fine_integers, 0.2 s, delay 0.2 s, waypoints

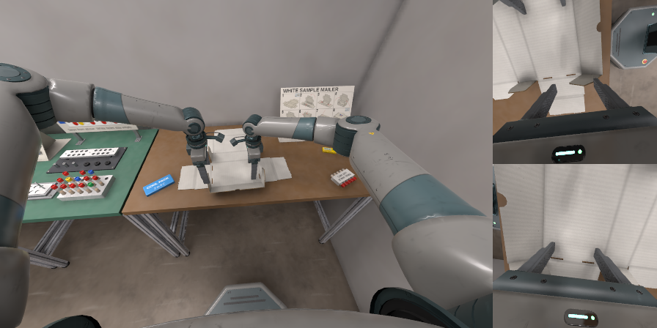R 672 -72 15, 0 0 -100, 100 6 0, 100. L 602 135 95, 4 0 -100, -100 -5 -4, 94. Base. Head -4 47. Camera 128 -5 646, 68 -5 -74, -7 -100 0
67228,-7156,1470,21566,22841,13,9966,60156,13540,9523,-22622,21415,-482,9355,0,0,0,-696,8282

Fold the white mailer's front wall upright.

67001,-7146,-552,21601,22862,-17,9973,63874,13800,9330,-22662,21215,-569,9245,-29,-37,2,-691,8281
